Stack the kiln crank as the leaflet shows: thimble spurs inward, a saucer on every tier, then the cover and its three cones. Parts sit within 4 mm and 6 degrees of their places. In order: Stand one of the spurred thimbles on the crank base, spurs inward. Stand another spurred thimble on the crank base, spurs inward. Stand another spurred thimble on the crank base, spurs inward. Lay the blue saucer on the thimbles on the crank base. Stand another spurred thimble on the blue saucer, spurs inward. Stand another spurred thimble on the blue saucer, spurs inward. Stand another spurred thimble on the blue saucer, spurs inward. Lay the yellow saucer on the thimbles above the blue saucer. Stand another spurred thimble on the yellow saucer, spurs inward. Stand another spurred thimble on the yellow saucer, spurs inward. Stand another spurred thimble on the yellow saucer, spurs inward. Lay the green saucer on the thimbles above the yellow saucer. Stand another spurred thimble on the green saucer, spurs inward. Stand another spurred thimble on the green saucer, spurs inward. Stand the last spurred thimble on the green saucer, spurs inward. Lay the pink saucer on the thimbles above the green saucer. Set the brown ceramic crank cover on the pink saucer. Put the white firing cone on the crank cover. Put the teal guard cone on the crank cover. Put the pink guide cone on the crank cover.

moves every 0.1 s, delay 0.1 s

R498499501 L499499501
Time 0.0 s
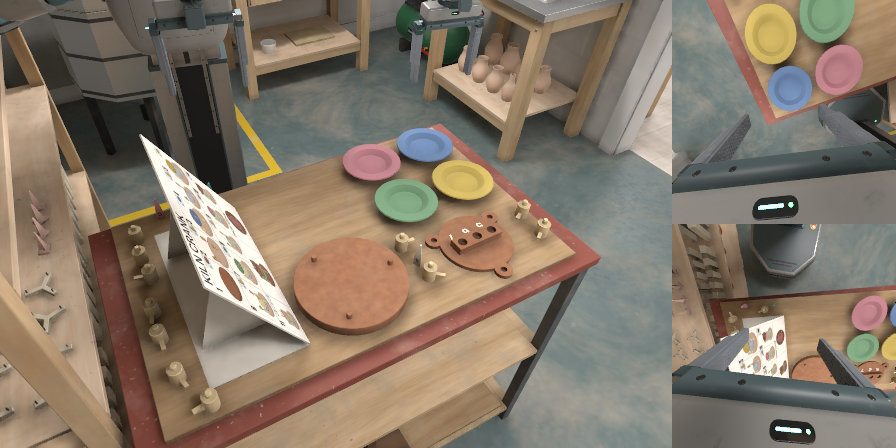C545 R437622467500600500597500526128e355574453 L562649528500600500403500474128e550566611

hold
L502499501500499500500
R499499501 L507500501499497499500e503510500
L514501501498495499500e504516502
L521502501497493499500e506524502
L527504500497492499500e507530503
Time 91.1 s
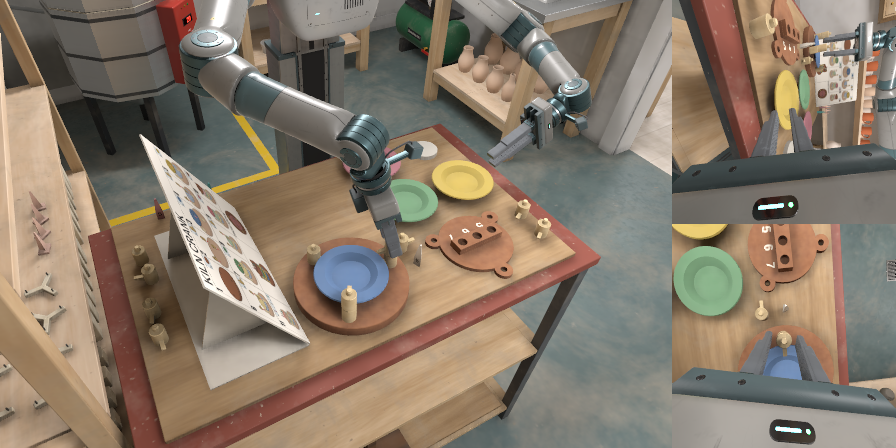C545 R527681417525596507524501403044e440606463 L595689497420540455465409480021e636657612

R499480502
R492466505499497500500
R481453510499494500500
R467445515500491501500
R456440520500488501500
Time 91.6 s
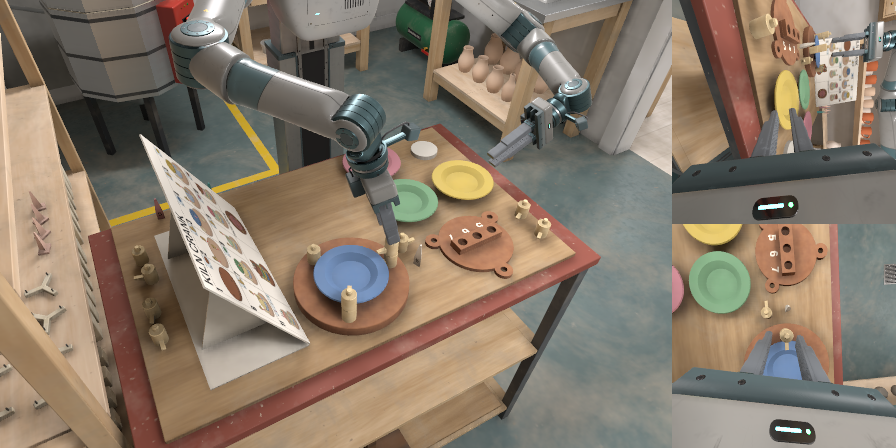C545 R522668420525597507528499404044e434599463 L595689497420540455465409480021e636657612

R447446524500487502500
R438459527500485502500
R431474530500485502500
R425487532500485502500e434494518
R422494534500485502500e433496522
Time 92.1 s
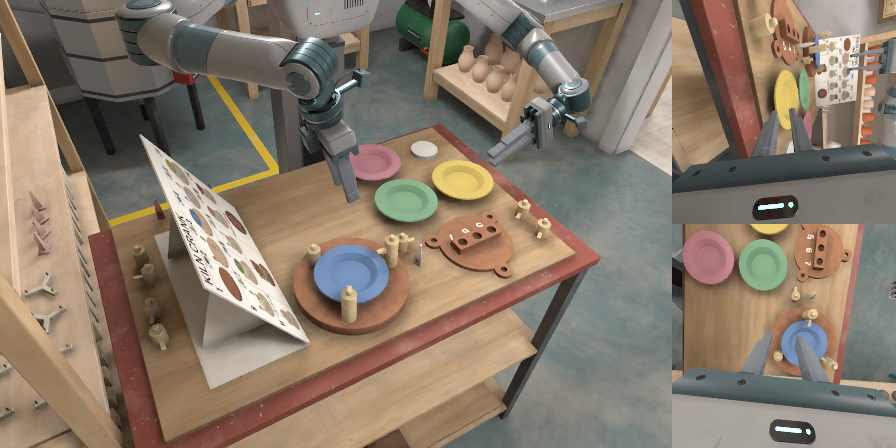C545 R498653429521597510546499411044e411592467 L595689497420540455465409480021e636657612

R420498535500485502500
R420499536500485502500
R420500535500485502500
R420500535500484502500
R420501535500484502500
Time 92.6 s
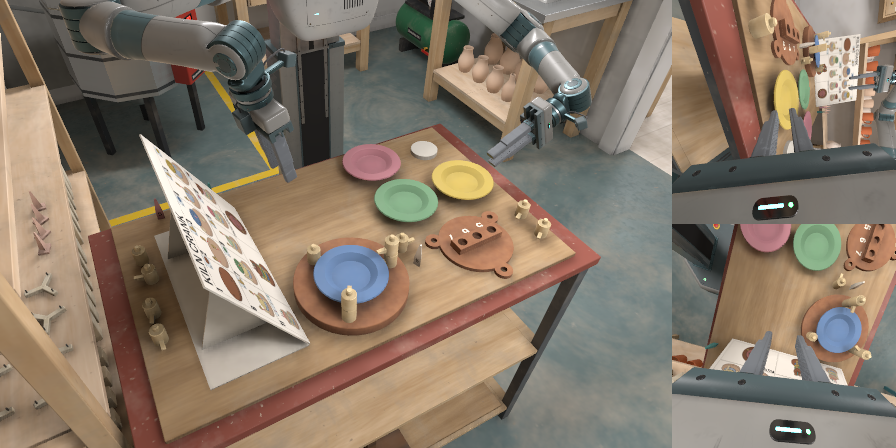C545 R467652443517598512563498422044e383593480 L595689497420540455465409480021e636657612

R420501535500484502500
R420500535500485502500
R420500535500485502500
R420500535500485502500
R420500535500485502500
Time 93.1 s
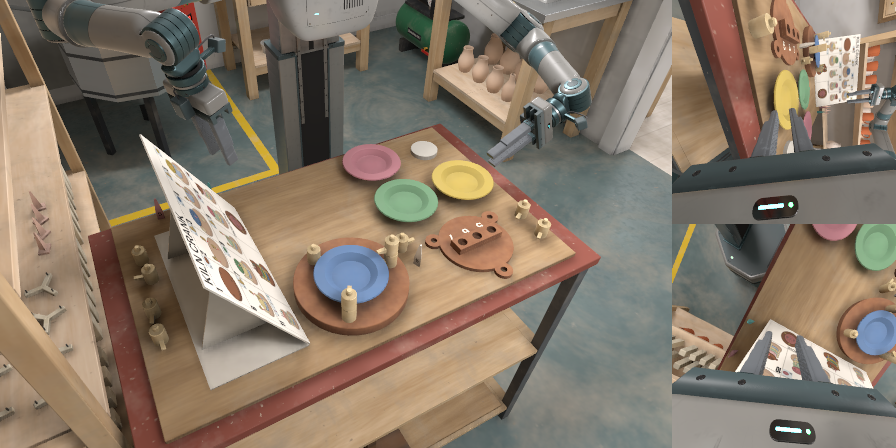C545 R435653456512598514578499437044e360595499 L595689497420540455465409480021e636657612

R420500535499485502500
R421501534499485502500
R423504534499485502500
R428515532499485501500
R434531529499485501500e475507554 Le499499498
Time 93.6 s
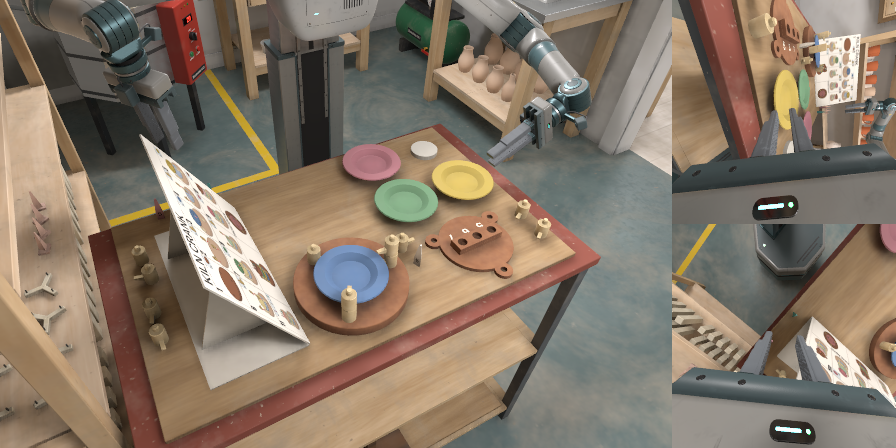C545 R404654468508599514589499455044e343598524 L595689497420541455465409480021e636657612

R440545524499485501500e481507548
R446552519499486501500e486507540
R450550507499489501500
R456539489499492501500
R463528472
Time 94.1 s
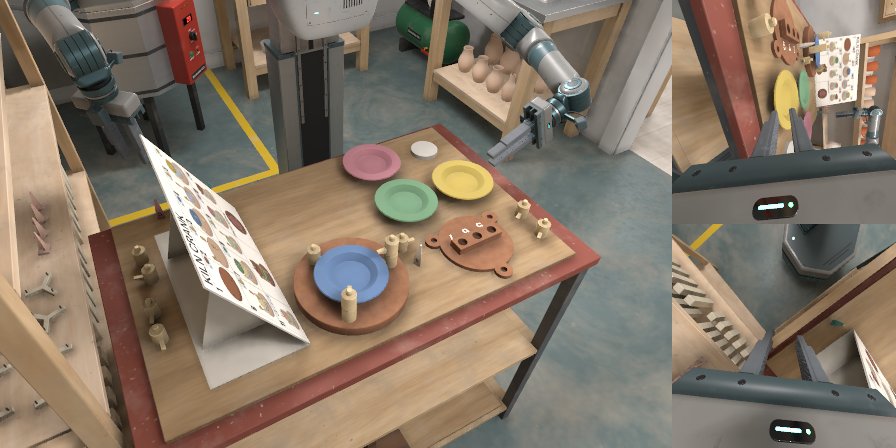C545 R382673473505599514596499471044e338600538 L595689497420541455464409480021e635657612

R473519459
R487512452
R505506448
R519501446
R527499445
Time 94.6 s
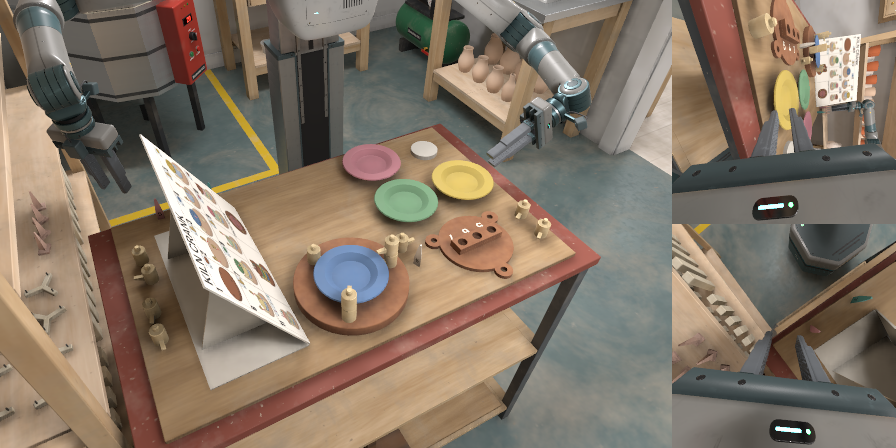C545 R377679455505599514596499473044e343599524 L595689497420541455464409480021e635657611

R530498444
R531498444
R530501446
R528508450e537501451
R523512460e533501461
